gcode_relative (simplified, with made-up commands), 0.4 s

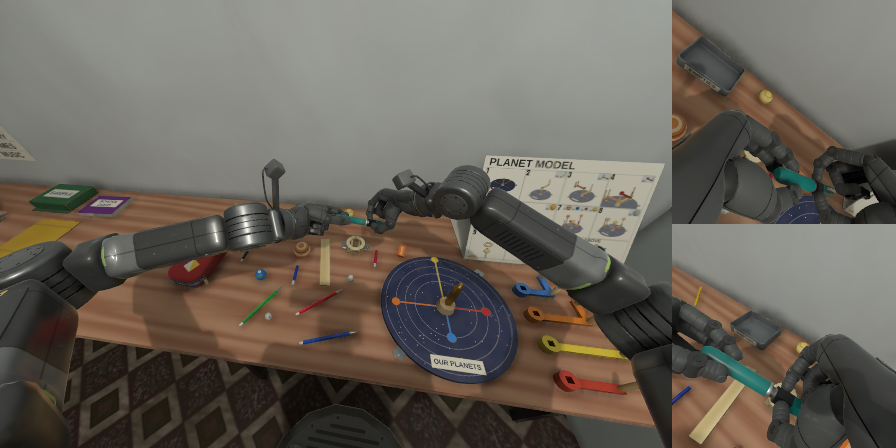R 534 -5 166, -15 48 -87, 94 33 2, 4, tips 18 33 107, 18 59 109, 7 45 63, -10 43 56, -21 42 51. L 516 59 196, 25 -91 -32, -82 -38 43, 7, tips 15 -31 124, 23 -55 125, 6 -52 125, -10 -43 56, -22 -42 51. Head 9 38. Camera 138 14 554, 70 12 -70, 15 -99 -2

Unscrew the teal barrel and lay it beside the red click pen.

T1 G91 G1 X0.1 Y-0.2 Z0.0 A0.0 B0.0 C0.0 S0.0
T2 G91 G1 X-1.0 Y-0.1 Z0.8 A-2.3 B8.6 C2.7 S0.0
T2 M100 (thumb) -0.8 2.8 0.9
T2 M100 (middle) -0.3 -2.0 1.0
